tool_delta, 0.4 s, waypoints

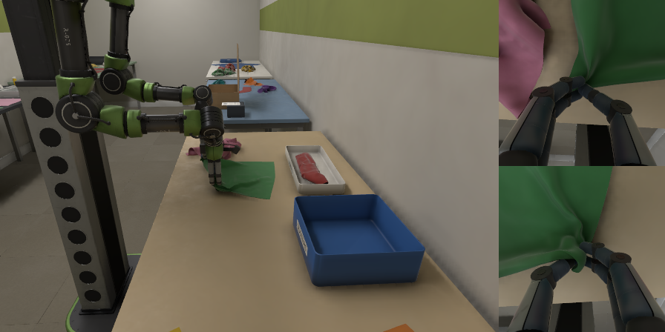R -115 481 968, 0 100 0, 6 0 -100, 0, tips 0 -6 145, 12 5 147, -12 4 147. L -180 483 1197, 0 100 0, 5 0 -100, 0, tips 0 3 144, 12 -4 146, -12 -5 147. Base. Camera 524, 0 40 91, 100 0 0

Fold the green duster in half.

R485500507500500500501t500528482i500478487m500478487 L484500509500500500500t500474483i500521488m500522488 B500500500
